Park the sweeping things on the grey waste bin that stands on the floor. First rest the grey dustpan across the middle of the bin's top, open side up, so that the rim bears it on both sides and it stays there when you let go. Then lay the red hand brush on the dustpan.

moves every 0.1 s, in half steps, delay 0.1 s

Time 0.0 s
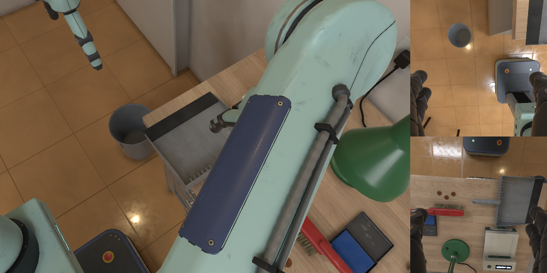C566 R529622293500600500441500580152t500408677i515590678m485590678e488577218 L435647377500600500559500419152t500592677i515409678m485409678e375571312

hold
R504498483 L515508505502506502500t500496500i500504500m500504500
R511494457 L538520514502516502500t500493500i500508500m500508500
R519488430 L561532523505526503500t500490500i500510500m500510500
R522486415 L574540526507532505500t500489500i500510500m500510500
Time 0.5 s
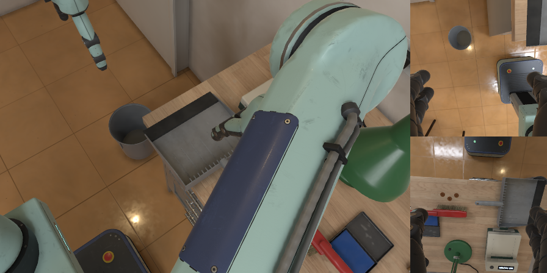C566 R532621284500600500441500581152t500408677i515590678m485590678e488574210 L442651380499600502550502414145t500585677i515417678m485417678e381572316

R522486407 L579542525509534504500t500491500i500510500m500510500
R523486404 L585544522509534502500t500492500i500511500m500511500
R523486404 L588544517509536502500t500494500i500511500m500511500
R522486409 L588544509510536500500t500494500i500511500m500511500
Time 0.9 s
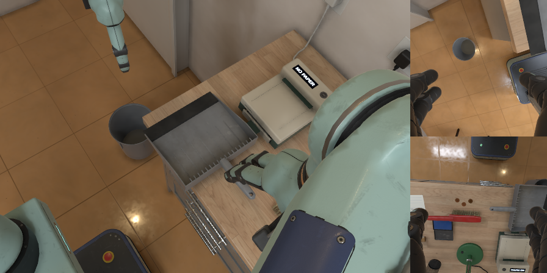C566 R536618264500600501441500580152t500408677i515590678m485590678e487569193 L460660385497600508527508404122t500574677i515430678m485430678e394577324

R520486416 L589542496510536500500t500494500i500511500m500511500
R517486422 L589540484510536500500t500493500i500511500m500511500
R516490433 L583538469510536498500t500492500i500511500m500511500
R515492441 L575532450510536498500t500492500i500511500m500511500
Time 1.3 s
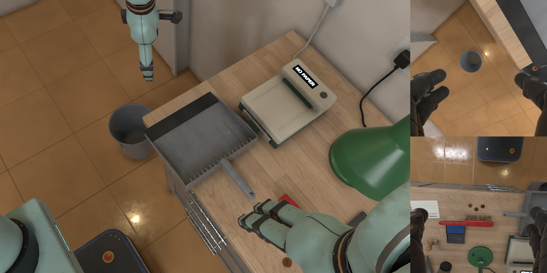C566 R540616248500600501441500580152t500408677i515590678m485590678e485568181 L479669382499599515501515401101t500566677i515443678m485443678e404581327

R509494459 L562522431510536498500t500491500i500512500m500512500
L549516417510536498500t500491500i500512500m500512500
L537512410509534496500t500491500i500512500m500512500
L523508404509534496500t500491500i500512500m500512500
